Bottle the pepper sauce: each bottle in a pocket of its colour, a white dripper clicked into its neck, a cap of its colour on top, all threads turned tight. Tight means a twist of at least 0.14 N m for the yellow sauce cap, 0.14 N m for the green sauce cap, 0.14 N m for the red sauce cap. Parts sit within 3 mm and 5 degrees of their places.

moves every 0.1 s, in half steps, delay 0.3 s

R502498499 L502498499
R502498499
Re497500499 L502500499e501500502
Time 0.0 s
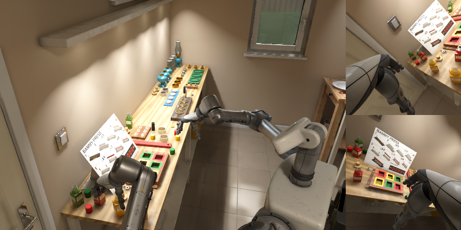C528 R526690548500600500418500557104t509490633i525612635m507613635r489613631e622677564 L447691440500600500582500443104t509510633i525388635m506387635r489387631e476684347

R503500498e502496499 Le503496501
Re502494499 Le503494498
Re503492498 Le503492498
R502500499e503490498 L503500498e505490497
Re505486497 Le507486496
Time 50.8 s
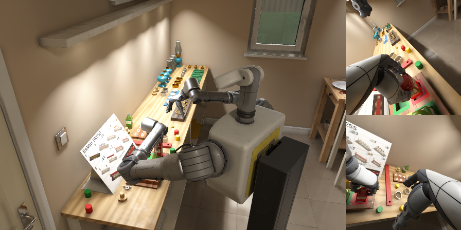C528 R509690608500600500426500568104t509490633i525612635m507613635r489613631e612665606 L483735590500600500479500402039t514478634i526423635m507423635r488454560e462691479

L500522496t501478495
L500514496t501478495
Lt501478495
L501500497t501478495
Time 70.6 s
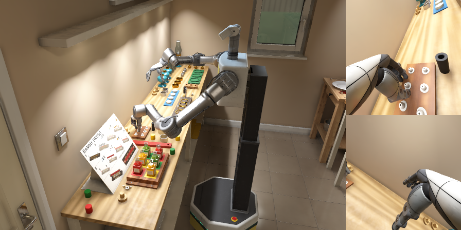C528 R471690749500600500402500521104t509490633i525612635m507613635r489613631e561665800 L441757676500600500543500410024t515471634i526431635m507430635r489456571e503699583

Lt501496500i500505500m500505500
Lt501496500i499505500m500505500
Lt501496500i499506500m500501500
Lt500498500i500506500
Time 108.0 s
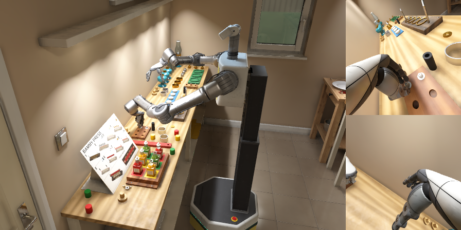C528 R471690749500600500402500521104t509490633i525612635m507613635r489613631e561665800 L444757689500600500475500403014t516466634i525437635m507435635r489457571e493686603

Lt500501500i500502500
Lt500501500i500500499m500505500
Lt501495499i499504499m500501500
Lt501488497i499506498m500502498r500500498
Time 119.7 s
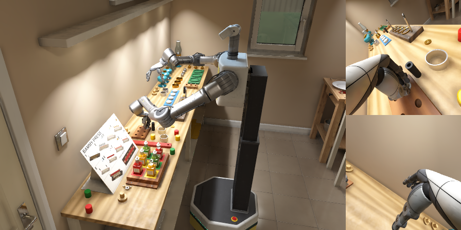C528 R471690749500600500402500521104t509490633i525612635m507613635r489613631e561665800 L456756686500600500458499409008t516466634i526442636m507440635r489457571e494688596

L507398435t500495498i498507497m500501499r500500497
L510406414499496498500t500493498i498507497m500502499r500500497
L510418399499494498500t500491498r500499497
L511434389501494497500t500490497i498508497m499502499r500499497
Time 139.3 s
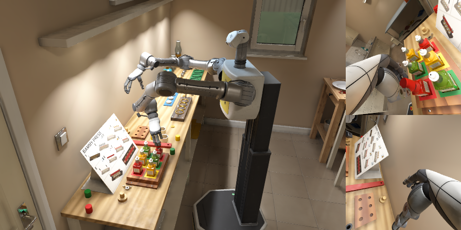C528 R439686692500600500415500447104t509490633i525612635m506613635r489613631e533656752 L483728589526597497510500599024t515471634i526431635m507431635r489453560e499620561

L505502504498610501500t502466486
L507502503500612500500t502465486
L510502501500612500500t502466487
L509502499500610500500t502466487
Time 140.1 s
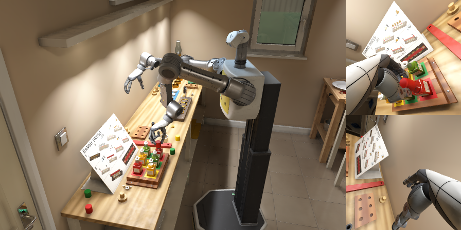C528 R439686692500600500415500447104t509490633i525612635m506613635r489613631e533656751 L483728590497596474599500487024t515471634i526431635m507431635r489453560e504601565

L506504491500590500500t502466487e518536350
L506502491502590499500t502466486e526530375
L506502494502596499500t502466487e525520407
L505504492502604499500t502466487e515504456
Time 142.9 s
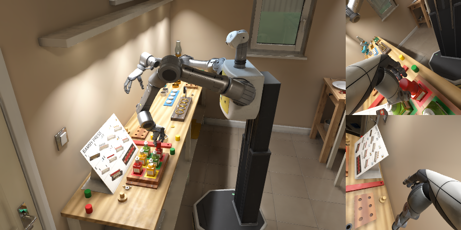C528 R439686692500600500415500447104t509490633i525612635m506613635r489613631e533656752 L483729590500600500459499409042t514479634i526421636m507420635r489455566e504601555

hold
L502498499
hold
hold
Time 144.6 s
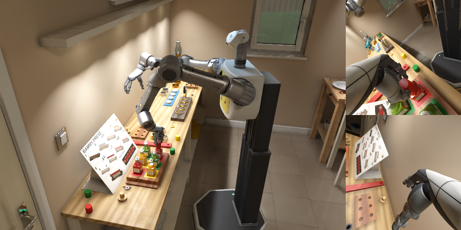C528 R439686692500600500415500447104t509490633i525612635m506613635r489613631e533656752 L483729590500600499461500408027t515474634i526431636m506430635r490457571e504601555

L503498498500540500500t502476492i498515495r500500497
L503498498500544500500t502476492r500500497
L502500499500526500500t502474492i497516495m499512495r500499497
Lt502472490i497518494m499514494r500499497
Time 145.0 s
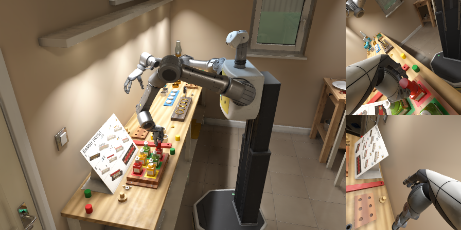C528 R439686692500600500415500447104t509490633i525612635m506613635r489613631e533656752 L483729589500600499457500410025t515472634i526431636m507431635r490457567e504602556

L502498496t503468488i496519493m499515493
Lt503466487i497520492m500516493r500499498
Lt501483495i498511497m500508497r500500499
L503496498t500501500i501500500m501500500r500500501e499504510
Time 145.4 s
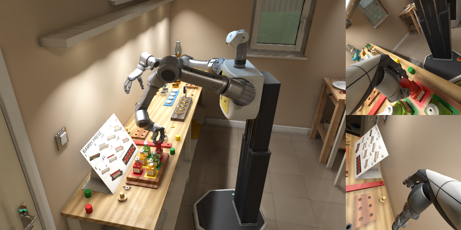C528 R439686692500600500415500447104t509490633i525612635m506613635r489613631e533656752 L483729590500600500440500420023t515471634i526431636m506431635r490456563e503603559

L503496498i500499500
Lt500501500m500499500
L503498498500488500500i499500500
L503498498500466500500t500501500i499499500m500499500
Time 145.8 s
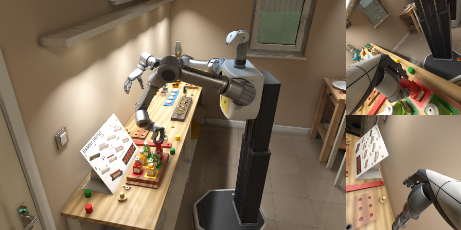C528 R439686692500600500415500447104t509490633i525612635m506613635r489613631e533656752 L483729590500600500440500420025t515471634i526431636m506431635r490456562e503603560

L501500497501444502500t499504500i500495500m500495500
L501500497501426502500t499507500i500490499m501491500r500501504
L502500496500436500500t499505500r500501506
L503498498500466500500t500501500i499496500m501496500r500501506
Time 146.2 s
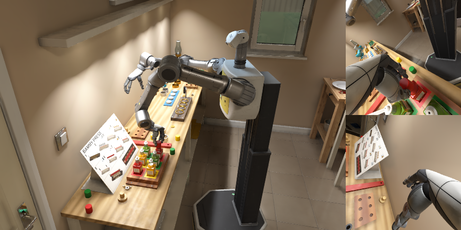C528 R439686692500600500415500447104t509490633i525612635m506613635r489613631e533656752 L483729590500600499454500411029t515474634i526428636m506429635r490456563e504601556

Lt500498500i500501500r500500504
L503498501i500502500m500501500r500500503
hold
hold
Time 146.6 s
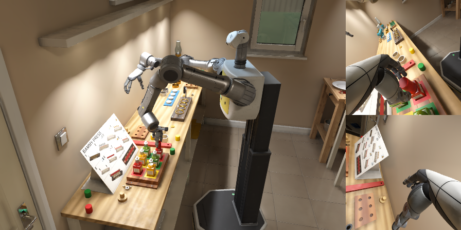C528 R439686691500600500415500447104t509490633i525612635m506613635r489613631e533656752 L483729589500600499488499401042t514479634i526420636m507421635r490457569e505600550

hold
L505498497
hold
hold
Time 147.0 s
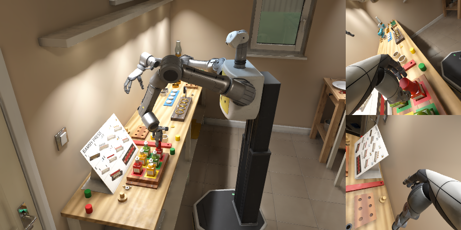C528 R439686692500600500415500447104t509490633i525612635m506613635r489613631e533656752 L483729590500600499488499401040t514477634i526421635m507421635r490457571e505600549

hold
Lt500497500i500504500m500504500
Lt501496500i500505500m500505500
Lt501496500i500505500m500505500
Lt501496500i500505500m500505500
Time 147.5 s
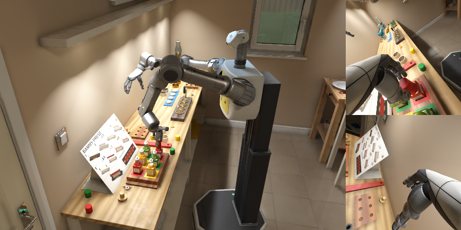C528 R439686692500600500415500447104t509490633i525612635m506613635r489613631e533656752 L483729590500600499487499401039t514477634i526422635m507422635r490457571e505600549

Lt501496500i500505500m500505500
Lt501496500i500505500m500501500
Lt500501500i500503500
Lt501487497i499506498m500507497r500500499
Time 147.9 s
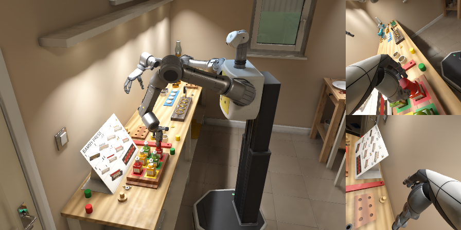C528 R439686692500600500415500447104t509490633i525612635m506613635r489613631e533656752 L483729590500600499487499401030t515473634i526427635m507427636r490457571e505600549

Lt502474492i498512496m499514495r500500497
Lt503473491
L503498498500514500500t502474491i498512496m499513495r500500497
L503498498500540500500t502475492i498513496m500513495r500500497
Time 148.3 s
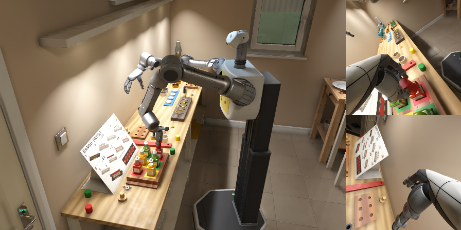C528 R439686692500600500415500447104t509490633i525612635m506613635r489613631e533656752 L483729590500600499487499401025t515471634i526431635m507429635r490457570e505600549

L502498499500546500500t502475492r500500497
L502498499500526500500t502473491i498514496m500514495r500500497
L503498498500498500500t503469489i497516495m500515494r500499497
Lt503470489r500499497
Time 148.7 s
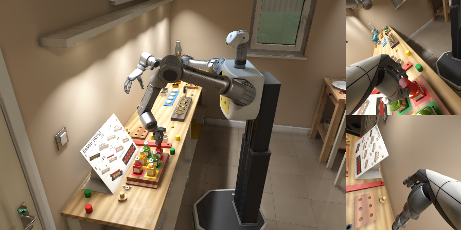C528 R439686692500600500415500447104t509490633i525612635m506613635r489613631e533656752 L484729589500600500470500405024t515470634i526431635m506430635r490457567e505600552

Lt503470489r500499497
Lt502470489
Lt502470489r499499498
Lt502473490i498515495m501514494
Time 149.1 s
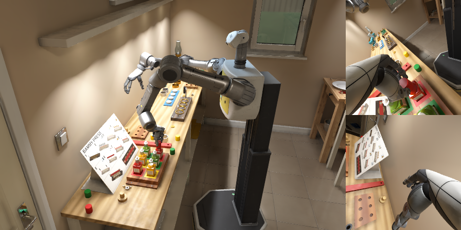C528 R439686692500600500415500447104t509490633i525612635m506613635r489613631e533656752 L484729589500600500469500405024t515470634i525430635m505430635r490456563e504601553

Lt501487497i499507498m501506498r500499500
L502496499t500501500i500499500m499500500r501501501
Lm500499500
Li500499500
Lt500500499m500499500
Lt500501500i500498500m500498500
L503490498t499505500i500494500m500494500r500500502
L503476498t499508500i500491500m501491500r500501505
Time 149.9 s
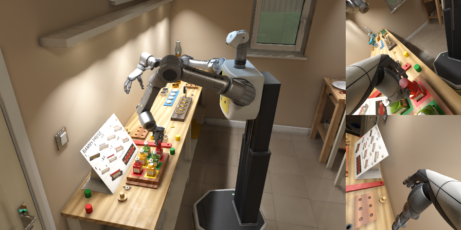C528 R439686692500600500415500447104t509490633i525612635m506613635r489613631e533656752 L484729589500600499468500405028t515473634i525428636m505428636r490456562e504601553

L508456505500498500500t498510500i500490500m501490500r500501506
L516438514500492500500i500492500m501492500r500501506
L527446525500470500500m501495500r499500505
L536470534501444502500
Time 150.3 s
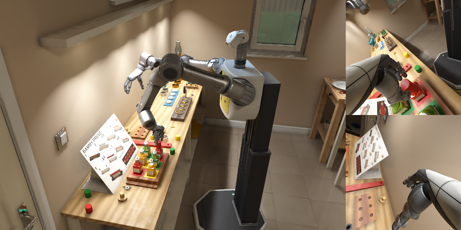C528 R439686692500600500415500447104t509490633i525612635m506613635r489613631e533656752 L484726589500600499468500405041t514478634i525421636m505421636r490456565e505599553

L538494538503424501500
L534508536503414501500r500500501
L532518529502414499500
L532520520501420497500e497648325
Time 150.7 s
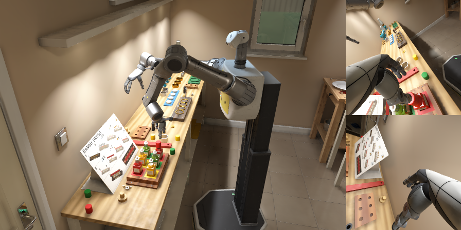C528 R439686692500600500415500447104t509490633i525612635m506613635r489613631e533656752 L490717597499600500504500400053t513484634i525415636m506414636r489457571e511588547

L527520514500422500500e496656380
L524526523501416502500e483652454
L526536534502406503500e467652516
L529554539500406504500e457644567
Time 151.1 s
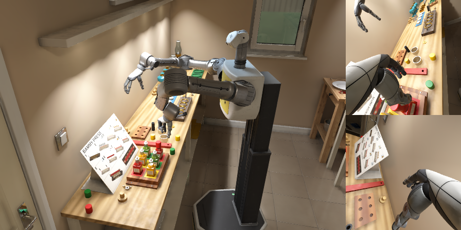C528 R439686691500600500415500447104t509490633i525612635m506613635r489613631e533656752 L496721602501600499560498420053t513484634i525415636m506414636r489457571e510613518

L530574538500414504500e459634601
L528590530500436504500e475622596
L521594522499462503500e493610565
L514578510501482502500e504580537
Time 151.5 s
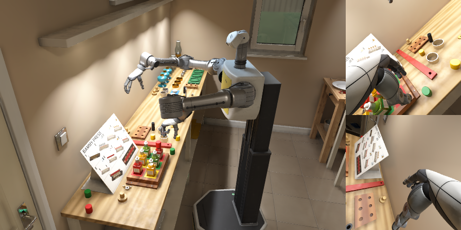C528 R439686692500600500415500447104t509490633i525612635m506613635r489613631e533656752 L501730608501600500594499466053t513484634i525415636m506414636r489457571e504635522

L508554502e506548517
L504526500
hold
hold
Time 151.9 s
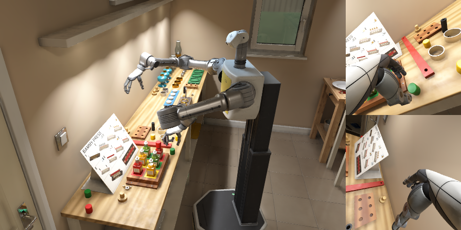C528 R439686692500600500415500447104t509490633i525612635m506613635r489613631e533656752 L504747612500600500600500491053t513484634i525415636m506414636r489457571e502657537

hold
hold
hold
hold
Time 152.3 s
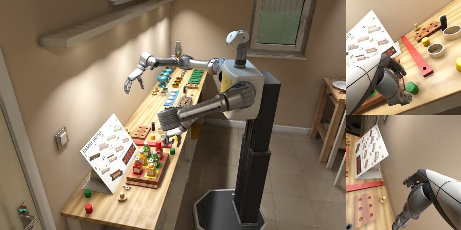C528 R439686692500600500415500447104t509490633i525612635m506613635r489613631e533656752 L505749612500600500600500491053t513484634i525415636m506414636r489457571e502659537

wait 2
L500506500498498501500t500497500i500503500m500503500
L500516500t501495500i500505500m500506500
L501530497500498500500t501495500i500506500
L502540496500498500500t501496500i500506500m500506500
L503536498t501496500i500506500m500506500
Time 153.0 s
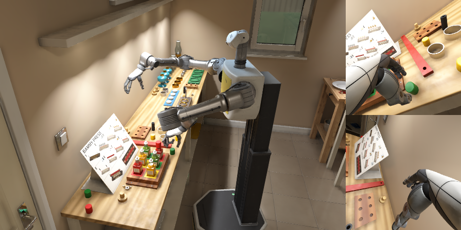C528 R439686692500600500415500447104t509490633i525612635m506613635r489613631e533656752 L504751613500600499600500491049t513482634i525417636m506417636r489457571e502661538

L502522499t501496500i500506500m500506500
L502510499t501496500i500506500m500506500
Lt501496500i500506499m500506499
Lt501496500i500506499m500506499
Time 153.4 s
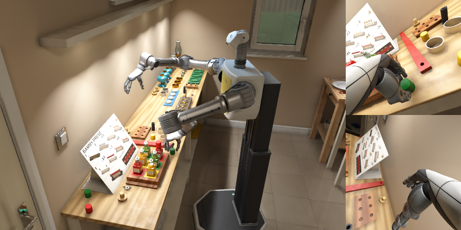C528 R439686692500600500415500447104t509490633i525612635m506613635r489613631e533656752 L504758612500600499600500492037t514478634i525424636m506424636r489457571e503665539

Lt501496500i500506500m500506500
Lt500494499i500502500m500502499
Lt502480495i499507498m500507497r500499497
Lt503467488i498513494m500513493r500500497
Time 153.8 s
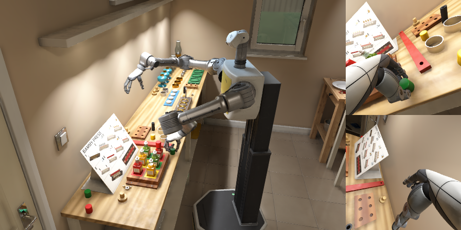C528 R439686692500600500415500447104t509490633i525612635m506613635r489613631e533656752 L504759613500600499600500492028t514475634i525431635m506431636r489457571e504666539

L502496499t504464486i497517493m499516492r500500497
L502484499t504465487i497519493m499518492r500500497
L501468497t503466487r500500497
L500438493t503466487r500500497
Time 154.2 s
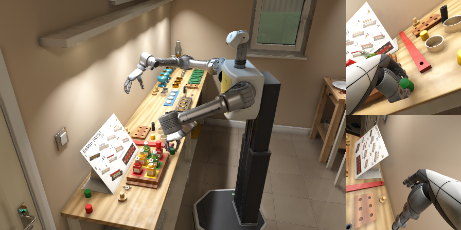C528 R439686692500600500415500447104t509490633i525612635m506613635r489613631e533656752 L504759613500600499600500492024t515471634i526431635m507431635r489456569e504666539

L498410489500498500500t503465487r500499497
L492392479500492500500t503465486r500499497
L485384469500486500500t503465486r500499497
L478386457500470500500t503465486r500499497
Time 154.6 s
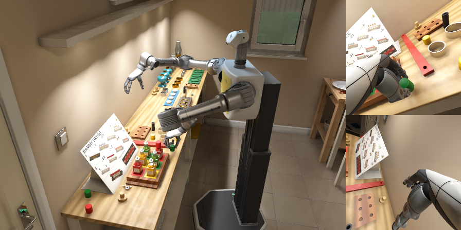C528 R439686692500600500415500447104t509490633i525612635m506613635r489613631e533656752 L504747611499600500600501493024t515471634i525431635m506431635r489456565e502657537

L472396447500450500500t503465486
L470414444500432500500t503465486r500499498
Re495502496 L469430442499418498500t503465486r500499499e501466494
L469448442499410498500t503465486e495436519
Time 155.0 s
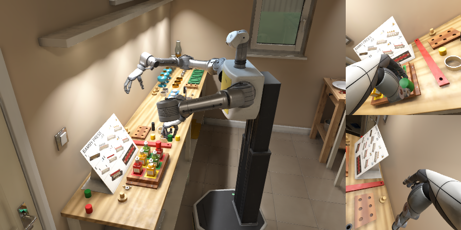C528 R439686692500600500415500447104t509490633i525612635m506613635r489613631e533656752 L499724603499600500599501514023t515471634i526431635m506431635r489455561e502641530

L470462444499406498500t503465486e494406536
L469470442498402501500t503466486e499406536
L468476440498402501500t503466486e503434524
L464488435498404501500t503466486e504472500
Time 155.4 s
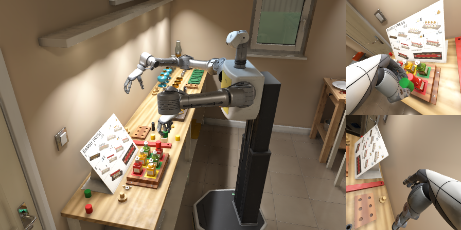C528 R439686692500600500415500447104t509490633i525612635m506613635r489613631e533656752 L492712592500600501572499570023t515471634i526431635m506431635r489454560e502628532

L460500428500410500500t503466486e505506478
L463524429500430500500t503466487
L468542437499456498500t502466487
L481544462500480500500t502466487
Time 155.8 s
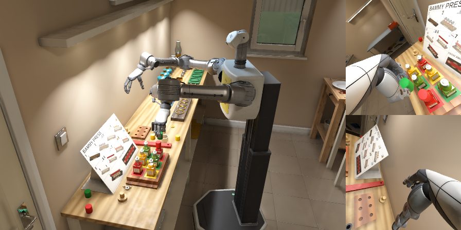C528 R439686692500600500415500447104t509490633i525612635m506613635r489613631e533656752 L485709581499600500518500598023t515471634i526431635m506431635r489454560e502619533

L494534483t502466487
L501516494t502466487
Lt502466487
L502500499500500500500t502466487
